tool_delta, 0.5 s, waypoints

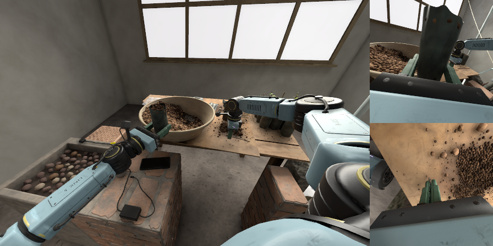R 263 469 575, 2 100 -1, 24 0 97, 2. L -94 293 439, 58 -10 81, 81 0 -59, 59. Camera 499, 0 54 84, 100 0 0

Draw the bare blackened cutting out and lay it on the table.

R501500511500500500526 L501500500500500500494
